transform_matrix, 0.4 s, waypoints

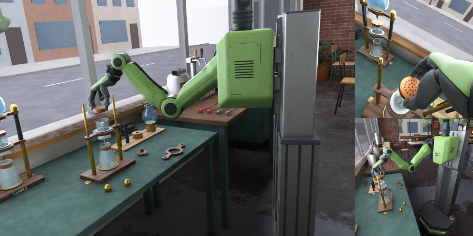R 661 -142 302, 5 20 -98, 97 -26 0, 50, tips 15 12 124, 24 77 126, 6 78 125, -10 42 56. Base. Camera 31 1014 595, 23 -93 -28, -97 -22 -7
matrix: 0.251 0.967 0.049 0.661 0.946 -0.255 0.199 -0.142 0.204 -0.004 -0.979 0.302; gripper: 0.050; thumb: 0.015 0.012 0.124; index: 0.024 0.077 0.126; middle: 0.006 0.078 0.125; ring: -0.010 0.042 0.056
base: 0.000 0.000 0.000

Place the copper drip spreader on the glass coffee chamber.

matrix: 0.252 0.966 0.051 0.660 0.945 -0.257 0.201 -0.140 0.207 -0.002 -0.978 0.276; gripper: 0.035; thumb: 0.016 0.031 0.122; index: 0.023 0.068 0.124; middle: 0.006 0.069 0.123
